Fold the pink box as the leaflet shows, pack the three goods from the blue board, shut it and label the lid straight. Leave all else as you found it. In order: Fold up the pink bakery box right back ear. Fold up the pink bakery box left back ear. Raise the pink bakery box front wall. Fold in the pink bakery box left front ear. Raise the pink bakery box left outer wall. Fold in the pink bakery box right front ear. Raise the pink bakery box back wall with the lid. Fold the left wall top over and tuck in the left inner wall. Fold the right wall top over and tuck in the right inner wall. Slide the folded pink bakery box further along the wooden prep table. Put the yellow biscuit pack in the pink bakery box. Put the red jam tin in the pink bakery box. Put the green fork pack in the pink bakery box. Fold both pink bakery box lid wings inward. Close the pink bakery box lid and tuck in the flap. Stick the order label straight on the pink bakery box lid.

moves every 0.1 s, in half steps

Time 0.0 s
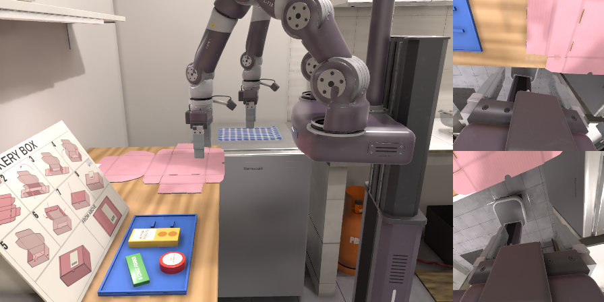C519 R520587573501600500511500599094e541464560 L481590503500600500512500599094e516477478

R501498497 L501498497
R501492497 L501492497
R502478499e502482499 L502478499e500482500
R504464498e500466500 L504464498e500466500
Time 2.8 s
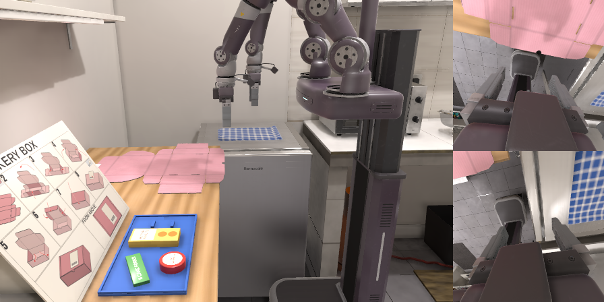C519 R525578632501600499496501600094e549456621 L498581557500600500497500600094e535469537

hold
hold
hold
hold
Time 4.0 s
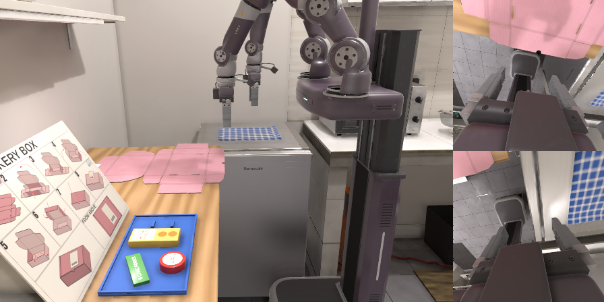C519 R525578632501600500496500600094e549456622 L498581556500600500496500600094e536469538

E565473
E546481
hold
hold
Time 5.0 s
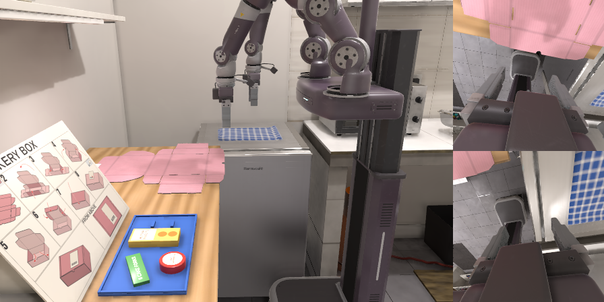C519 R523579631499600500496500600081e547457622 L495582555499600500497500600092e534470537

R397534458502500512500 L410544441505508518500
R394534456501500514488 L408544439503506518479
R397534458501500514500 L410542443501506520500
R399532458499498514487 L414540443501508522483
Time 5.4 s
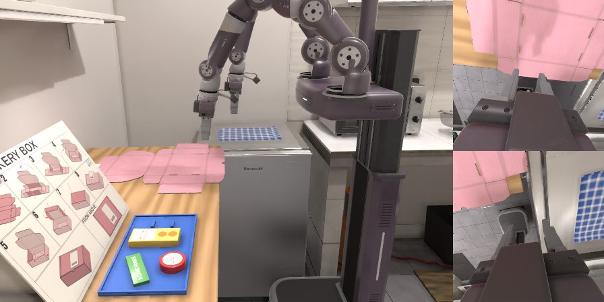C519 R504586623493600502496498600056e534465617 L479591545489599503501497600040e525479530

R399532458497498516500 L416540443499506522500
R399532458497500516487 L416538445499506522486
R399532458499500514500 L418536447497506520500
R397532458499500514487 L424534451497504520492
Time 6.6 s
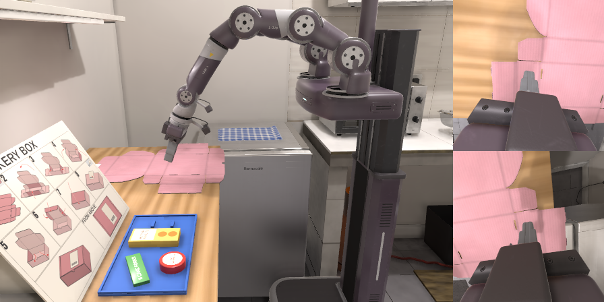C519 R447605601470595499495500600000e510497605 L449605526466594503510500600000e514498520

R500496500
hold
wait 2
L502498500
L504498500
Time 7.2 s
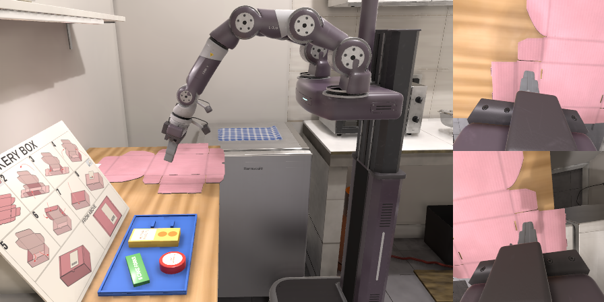C519 R447605601469595499495500600000e510497605 L449605526466594503510500600000e514498520

hold
hold
hold
R479516521499504520500 L479516479501494518500
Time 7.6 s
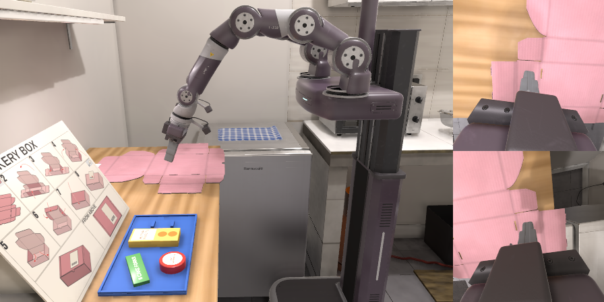C519 R446605601468595499495500600000e510497605 L448605526465594503509500600000e514497520

R456534542499508538500 L456534458503490534500
R450540548500510542500 L452540450503490538500
R454534542501508538500 L456534454501490536500
R467530533501506534500 L467532461501492532500
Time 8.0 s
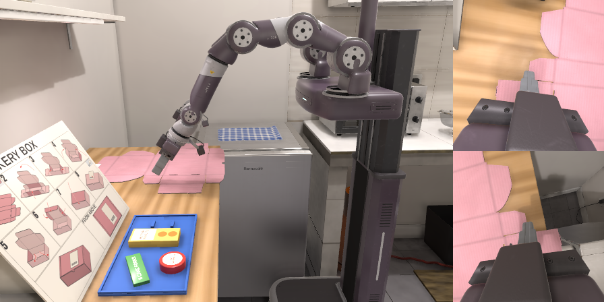C519 R436613610444583501501500600000e508506609 L438613517443582501502500600000e512507515

R477528525501506528500 L477530469501494526500
R487528516501504522500 L491530482499496520500
R498526506501502514500 L498526492499498514500
R504518502 L502516498
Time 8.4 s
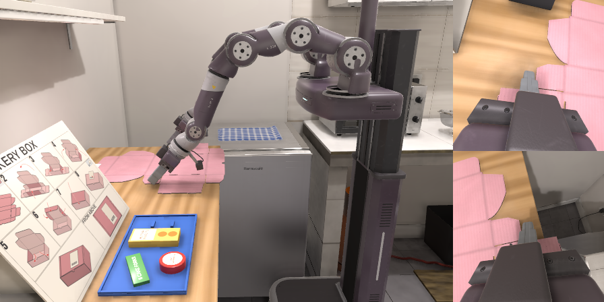C519 R433619613434575503504500600000e508515611 L436619514433575500500500600000e511516513

R508512500 L506512500
R506506500500500502500 L506508500
R506506500 L506506500
R504504500
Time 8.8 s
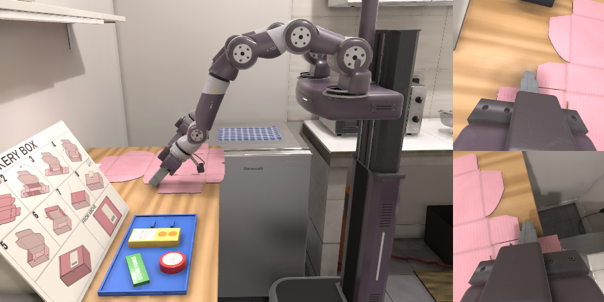C519 R434621613433574503504500600000e508517611 L437621514433574500500500600000e511518513

hold
L504504500
hold
R504500498 L504502500
R510498496 L510500502
R518496493 L518496505
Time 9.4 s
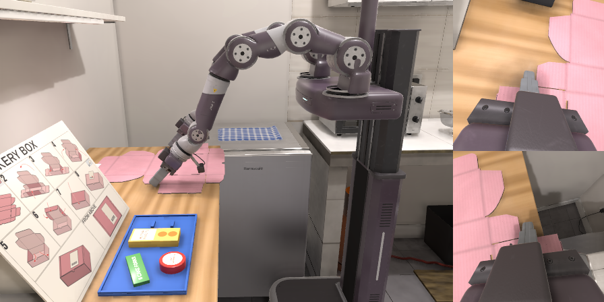C519 R435621613433574503504500600000e508517611 L437621514433574500500500600000e511518513

R528494487500498500500 L530496503
R537494483500496500500 L538496497
R541496479500494500500 L544496488
R545500478 L547498482500498500500
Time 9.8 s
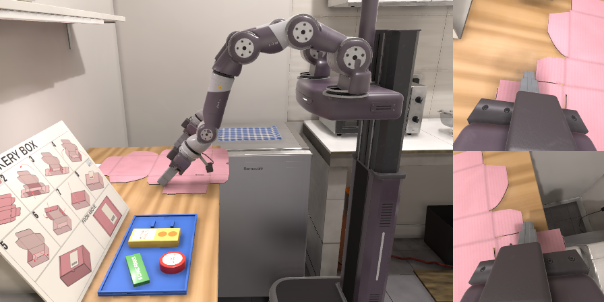C519 R441620610433574501501500600000e509514609 L444620514433574500500500600000e512514513

R547500478500496500500 L549500478500496500500
R549500478500496500500 L549500478500494498500
R549500478500494500500 L549500478500494498500
R547500478500494500500 L547500478500494500500
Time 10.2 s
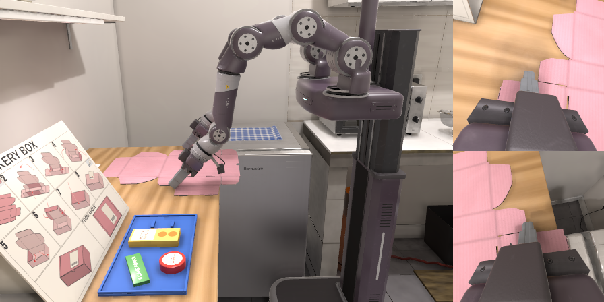C519 R452620605433574499497500600000e510511607 L455620508433574497496500600000e514511511

R541500481 L541500481
R531500485500498500500 L533500485500496500500
R516500491500498498500 L518500493
hold
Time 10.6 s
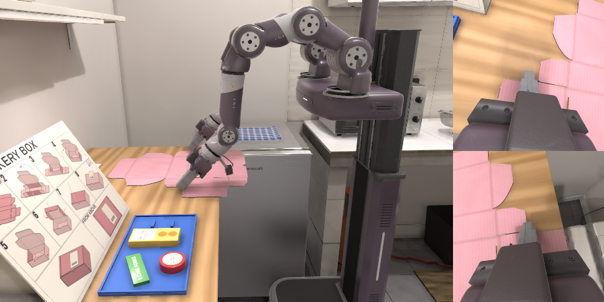C519 R457620602433574498496499600000e511510605 L460620506433574496494500600000e515510509

hold
R502500502 L502498500
hold
R502492500 L500492500
R498486506 L504484504
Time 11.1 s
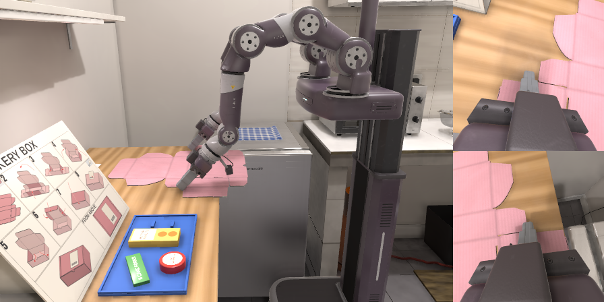C519 R457620602433575497496500600000e511509605 L460620506433574496494500600000e515510509

R487484538496498500500 L529470525502502496500
R476486567492498498500 L556462548506502490500
R480494553482496489500 L574470561513504484500
R487500520475492481500 L582484561519506477500
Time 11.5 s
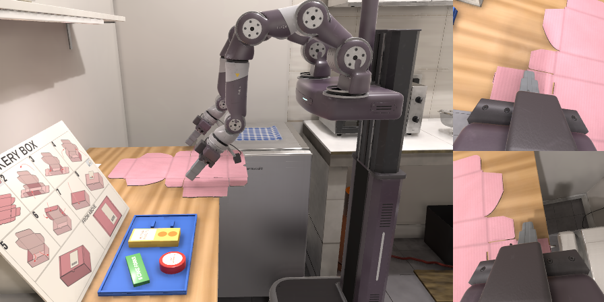C519 R453618611436576492494506600000e511508615 L470614514438578500495496600000e518501513

R494504498471490477500 L582492555523506473500
R496502494471492477500 L582494553523506471500
R498502494469492479500 L580496557523508471500
R498502494469490479500 L578496563523508471500
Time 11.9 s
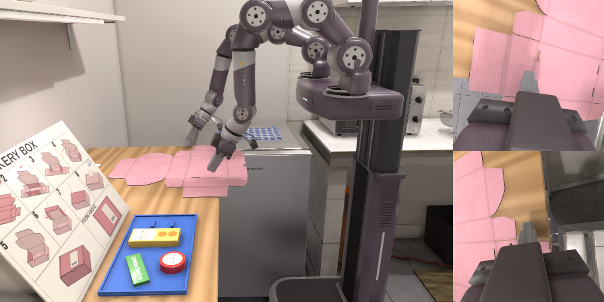C519 R452619611450582472491528596000e509508623 L486613525454588515497481598000e520493516

R498502494469490477500 L574498567523508471500
R498500494469490477500 L569502573523510473500
R500500494469492477500 L567506577523510473500
R500500494469492477500 L561508576523510473500
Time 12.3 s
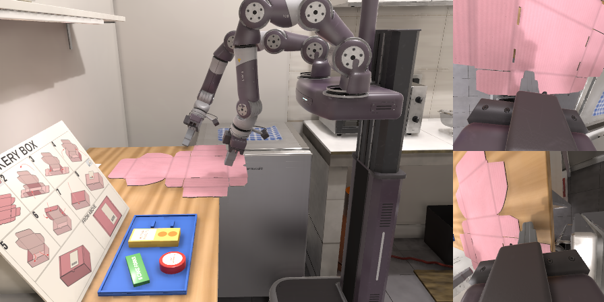C519 R451619610463581454491546588000e507515629 L499613538471591529497469595000e520491521

R500500494469490477500 L553514570521510477500
R500500494471490479500 L544520558519508481500
R500498496477494483500 L527526535512506488500
R502498496482496487500 L512530512
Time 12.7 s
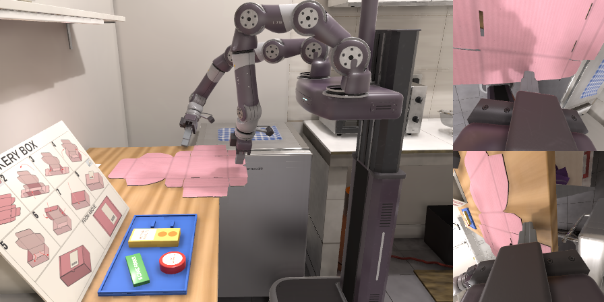C519 R450620609481573435496566575000e508528633 L509617552487590542497457590000e517496526

R502498496490498494500 L506530500
R502498494 L502528498
R505498476 L500526498
R506498458 L498522498
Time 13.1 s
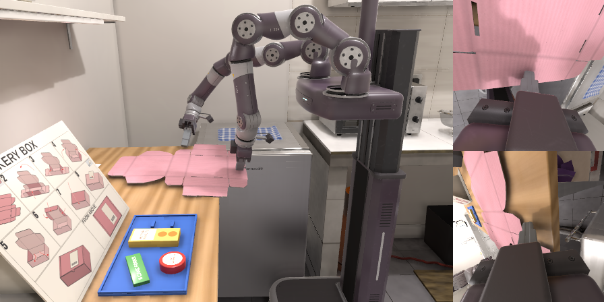C519 R450620608483571431497569572000e508532633 L509623552488589543497456590000e516503526

R506500452 L498514498
R506498458 L500502498
R505496472 L504490498
R503494486 L506478500
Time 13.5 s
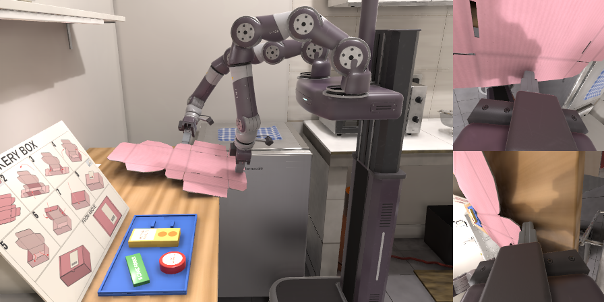C519 R451620600483571431497569572000e507529629 L509625552488589543497456590000e515504526

R504496490 L504472500
R504494490 L498468500
R502494492 L470462499
L438458500
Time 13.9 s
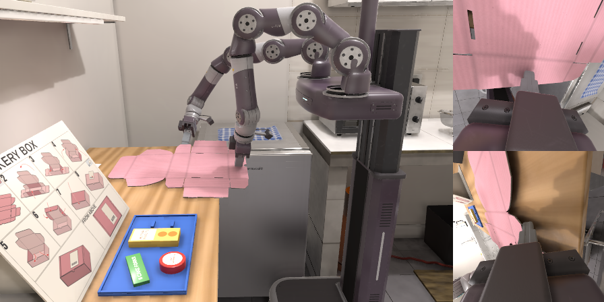C519 R451619598483571431497569572000e506528628 L507618552488589543497456590000e516497526

L412470499
L402488498
L398498498
L404502498
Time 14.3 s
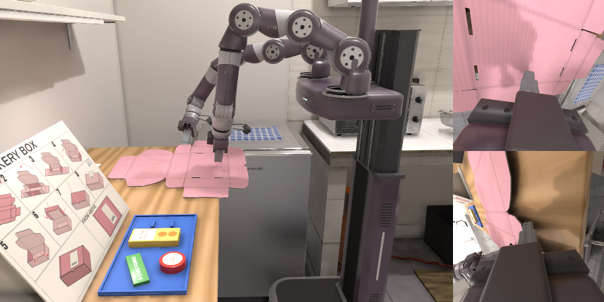C519 R451620598483571431497569572000e506528628 L487615552489589543497456590000e513496524

L430514499
L454528500
L480536499
L494534498
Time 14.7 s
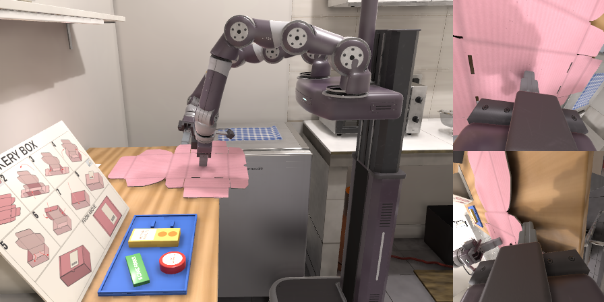C519 R451620598483571431497569572000e506527628 L475620553489589543497456590000e510505523

L502520498
hold
hold
hold
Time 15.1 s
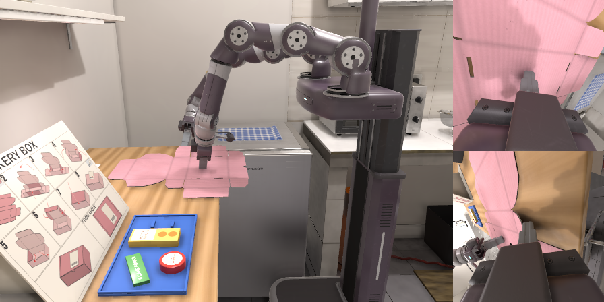C519 R451619598483571431497569572000e506528628 L475622553488589544497456590000e509506523

hold
hold
R500496496
hold
hold
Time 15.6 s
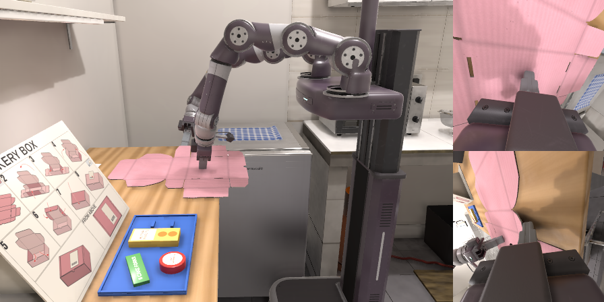C519 R451619598483571431497569572000e506528628 L475622552488589544497456590000e509506523

R502498496
hold
R502496492500498500500
R503484474500494498500 L504510500
R506470452502490498500 L504514500
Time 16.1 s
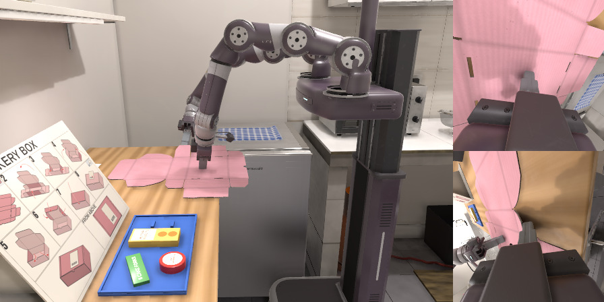C519 R451619597484571431496569572000e506527627 L475622552488589544497456590000e509507523

R506464442504480504500
R504468442505474514500
R502478442509474522500
R502488440513478526500
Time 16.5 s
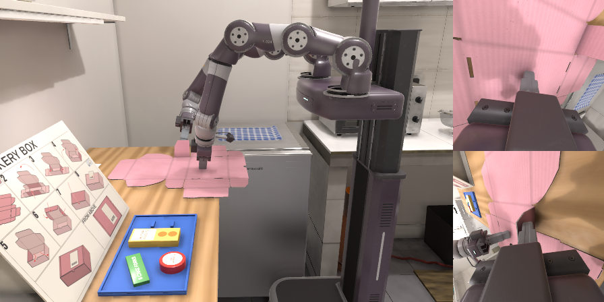C519 R452612586490572432482566573000e505519619 L475622552488589544497456590000e509507523

R502500442515482529500
R502510448515482529500
R503520460517482527500
R503522468517484525500
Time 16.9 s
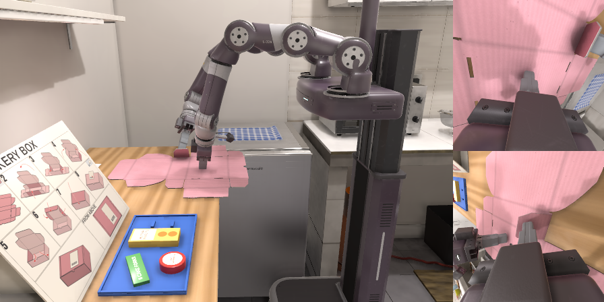C519 R452614574483577439457550575000e504515610 L475622552488589544497455590000e509507523

R503520476515486519500
R501516484511490514500
R500508492506494508500
R500502496
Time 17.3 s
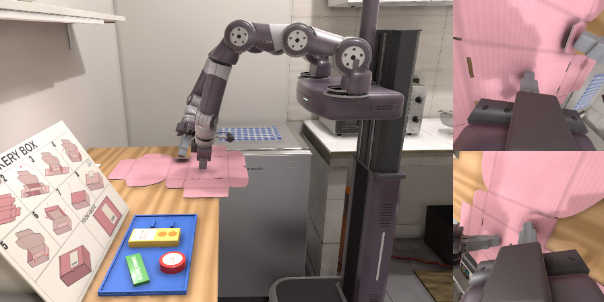C519 R453618571479580444446538575000e504515606 L475622552488589544497455589000e509507523

hold
R502496502
R505482522
R510468546 L504508494
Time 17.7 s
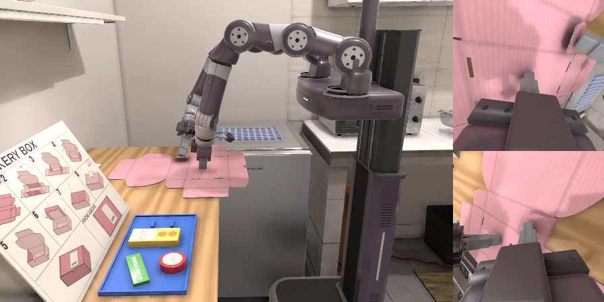C519 R453616572479580444446538575000e505513607 L475622552488589544497455589000e509507523

R526464567 L507484472500500500500
R545470570500502498500 L508460444504500500500
R574480547500506492500 L503458418510500500500
R600492514503508486500 L502476402512502498500
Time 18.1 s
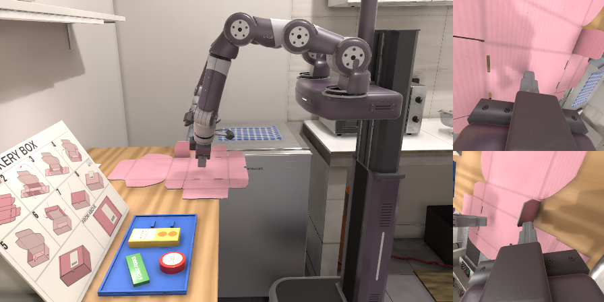C519 R461610585479580444448540576000e507503615 L475616543488588547497453588000e510502514

R610502492503512484500 L500488394514502499500
R611506480503514482500 L498492394516502499500
R609508470503516478500 L488496397516500501500
R606510458503518478500 L476498403516498503500
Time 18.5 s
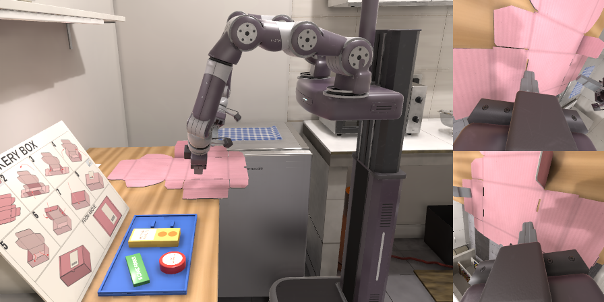C519 R483611582483583447462544581000e510496613 L473614521489582557498443582000e511506495

R598512448505522476500 L459502408516494507500
R590512439505526476500 L447506416518492509500
R578510437505524478500 L440512436516492511500
R566510442505522480500e509500428 L440518456512492510500
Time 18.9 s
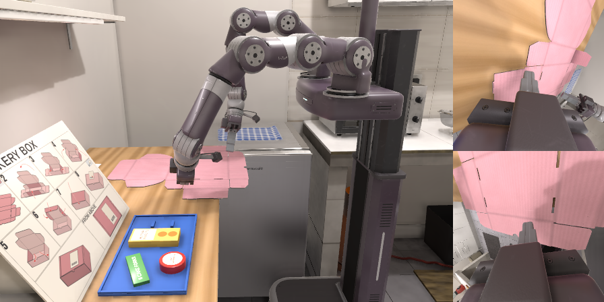C519 R500613572487587453481545587000e513494599 L465615505484575565497434575000e514519482

R552508456503518484500e504502440 L449518480508494508500
R537506469502512488500 L462516499
R521502487500506494500 L480508507500496504500
hold
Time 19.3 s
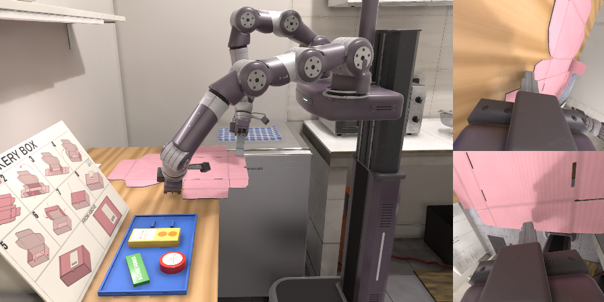C519 R509615563491590457496543590000e515494589 L455619501479571568498431572000e514532481

L500498506500498502500
R502498500
hold
hold
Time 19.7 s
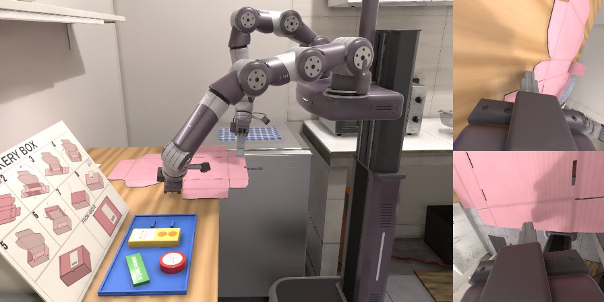C519 R509615563491589456496544590000e515494589 L455619501478571568498430572000e514532481

hold
R502500504
R502500506 L502496504
hold
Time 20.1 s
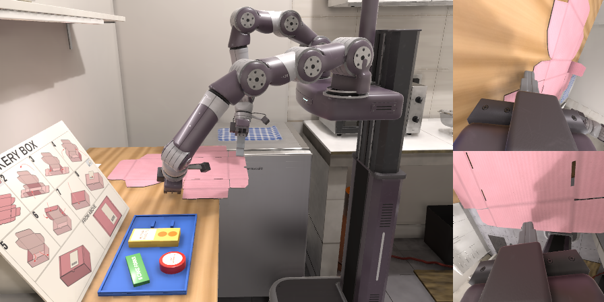C519 R509615563491589456496544590000e514494589 L454619501478571568498430572000e514532481

hold
L502498502
hold
R504504502 L502500502
R506514500 L500502502500502500500
R506522498 L500504502
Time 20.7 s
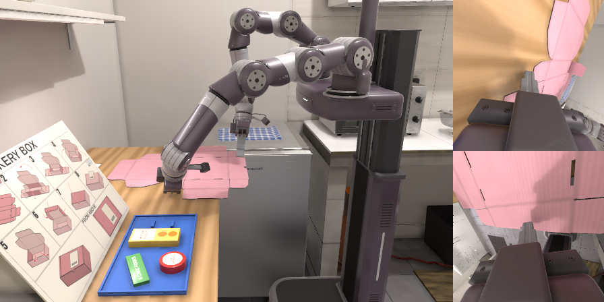C519 R510617563491589456496544590000e514496589 L454620501479570568498430572000e514533482

R504522498
R502520500
R502522500
R502524502 L504498512
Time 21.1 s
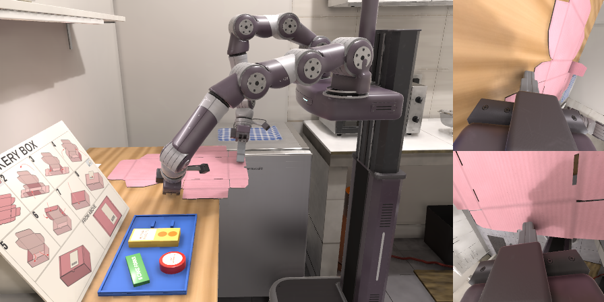C519 R510621562491589456496544590000e513501588 L454620501479570568498430572000e515534482

R500524502 L503498530
R500518502 L502500544
R500510502 L502498544
R502498502 L503496534
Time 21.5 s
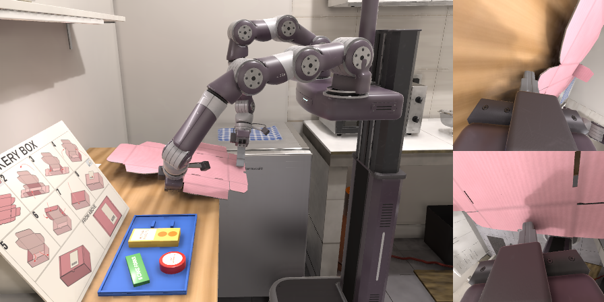C519 R509625562491589456496544590000e512505588 L454620508479571568498430572000e513531485

R504486502 L503496522
R506476502 L503496514
R504470500 L502494510
R488466500 L504494508
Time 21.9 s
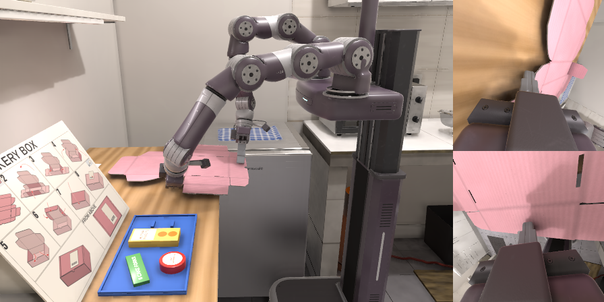C519 R510621562491589456496544590000e513501588 L454620512479571568498430572000e512529487

R456460496
R426462495
R408478495
R400492492
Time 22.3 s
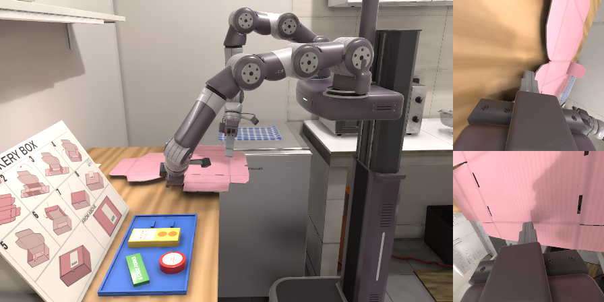C519 R496615561491589456496544590000e512495590 L454620512479571568498430572000e512529487

R402498494
R412506495 L502496502
R440522498
R468532499
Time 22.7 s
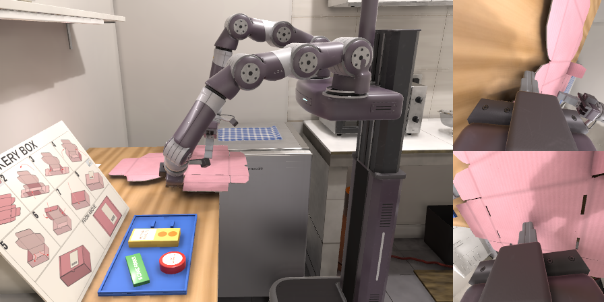C519 R478617560492590456496543590000e509501592 L454620512479571568498430572000e512528487

R488534500
R498528500
hold
hold
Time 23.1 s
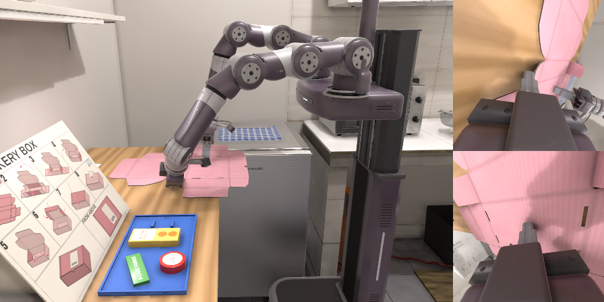C519 R476622560491589456496544590000e507506592 L454620512479571568498430572000e512528487

hold
hold
R504510500 L501484526500506498500
R504514500 L500468550498514498500
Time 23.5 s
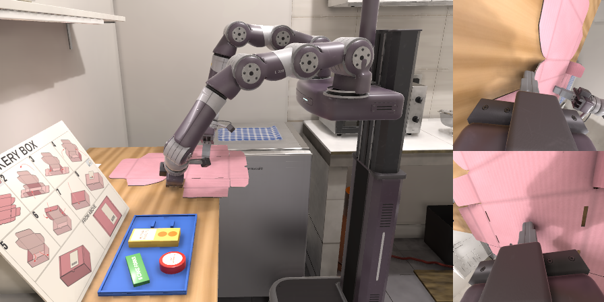C519 R476622560491589456496544590000e507506592 L454619513480571568499430572000e511528488

L500462562496524506500
R504514502 L500466558491528514500
L500478556489526522500
L500488558487522526500
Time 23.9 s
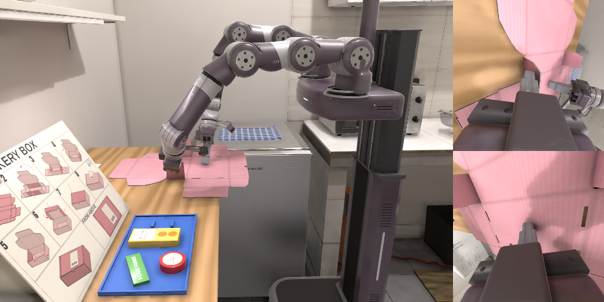C519 R476622560491589456496544590000e507506592 L454612525486573567518435574000e509520496

L500500558485518527500
L500510552483518527500
L500520542481518525500
L501522534481516523500
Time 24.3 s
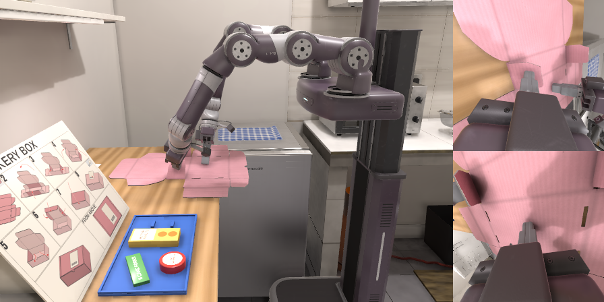C519 R476622560491589456496544590000e507506592 L454615536479577560539450577000e508515504

L501520524485514517500
L501514516488510512500
L500508508494506506500
hold
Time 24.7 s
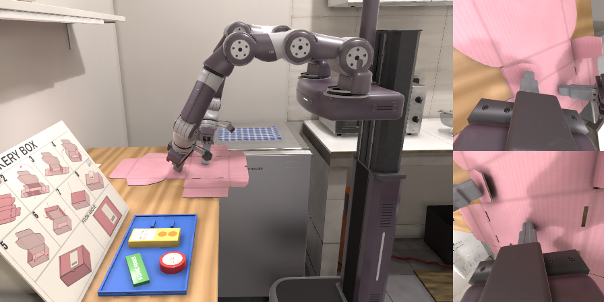C519 R476622560491589456496544590000e507506592 L454618539476580555549461578000e508515509

hold
L502496498
L505480476
L514466452500500502500
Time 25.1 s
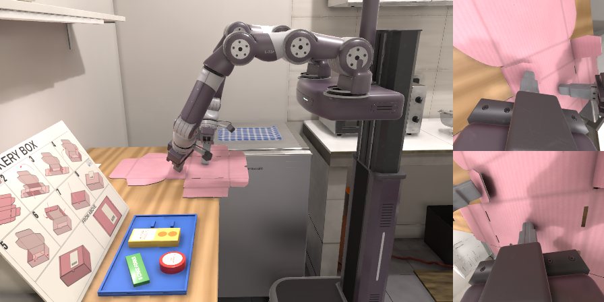C519 R476622560491589455496544590000e507506592 L455617537476580555550461578000e508514507

L532462433
L555472430498504504500
L582486457497512514500
L600498492497520524500
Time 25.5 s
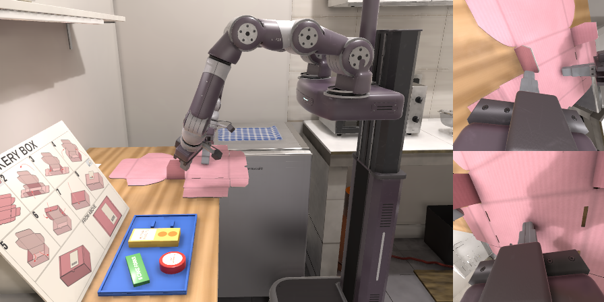C519 R476622560491589456496544590000e507506592 L465611525473579556554464576000e512504498

Re500512496 L612506514495526528500e513474484
L611508520495526528500e511488484
L613512522495524526500e511498486
L611514520495522524500e511514486
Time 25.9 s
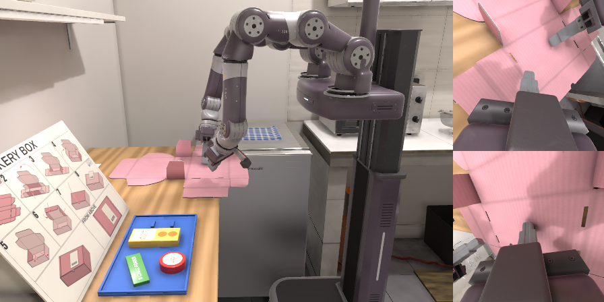C519 R476622560491589455496544590000e507507592 L488612528467574558572480566000e514501495

L611514520495520522500
L611516522495520518500
L605516522493518516500
L591514517495516516500
